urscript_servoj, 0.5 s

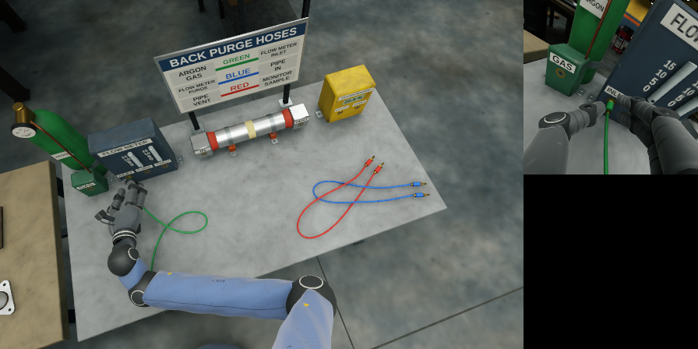R joints 22 34 -65 106 56 -51 87, 815 -182 92, 92 -13 -38, 4 -90 42, 18, tips 0 -20 176, 15 18 178, -15 22 178. Torso joints 879. Base. Camera 326 -429 992, 35 -17 -92, -45 -89 -1
servoj([0.3835, 0.5947, -1.1266, 1.8514, 0.9779, -0.8877, 1.5180])
rq_move(225)
set_thumb([0.000, -0.020, 0.176])
set_index([0.015, 0.018, 0.178])
set_middle([-0.015, 0.022, 0.178])
set_torso([0.879])
set_base([0.000, 0.000, 0.0000])

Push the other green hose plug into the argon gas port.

servoj([0.3628, 0.8370, -1.1086, 2.0054, 0.4943, -0.7436, 1.8369])
rq_move(222)
set_thumb([0.000, -0.022, 0.176])
set_index([0.015, 0.020, 0.178])
set_middle([-0.015, 0.021, 0.178])
set_base([0.000, 0.000, 0.0002])
